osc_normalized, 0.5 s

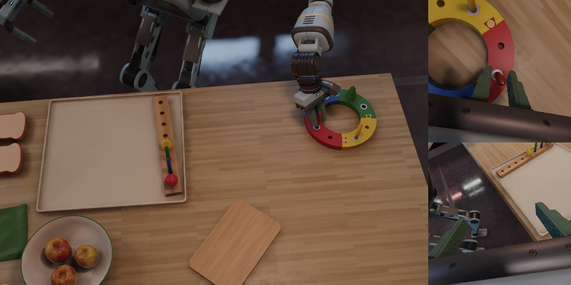R 440 -169 243, -11 82 -56, 99 15 2, 110. L 289 717 65, 19 38 -90, 90 -43 0, 25. Base. Camera 1291 867 1464, -48 -25 -84, -43 90 -2

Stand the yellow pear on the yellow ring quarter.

[0.000, 0.000, 0.000, 0.000, 0.000, 0.000, -1.00, 0.013, -0.016, 0.279, 0.000, 0.000, -0.007, 0.54, 0.000, 0.000, 0.000]
